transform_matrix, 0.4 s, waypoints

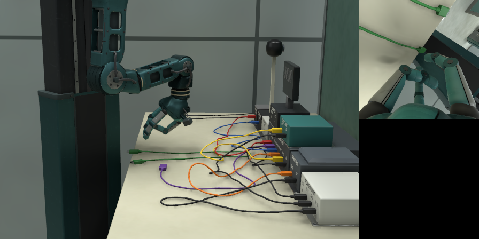R 43 147 55, -41 -50 -76, -49 -58 65, 32, tips 0 29 106, 19 11 152, -19 11 152. Base. Camera 1223 -898 480, -69 69 -23, 70 71 1
matrix: 0.765 -0.493 -0.414 0.043 -0.644 -0.580 -0.499 0.147 0.006 0.648 -0.761 0.055; gripper: 0.032; thumb: 0.000 0.029 0.106; index: 0.019 0.011 0.152; middle: -0.019 0.011 0.152
base: 0.000 0.000 0.000

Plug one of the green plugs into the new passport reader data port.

matrix: 0.822 -0.439 -0.363 0.022 -0.570 -0.629 -0.529 0.120 0.004 0.641 -0.767 0.044; index: 0.019 0.011 0.153; middle: -0.019 0.011 0.153
base: 0.000 0.000 0.001
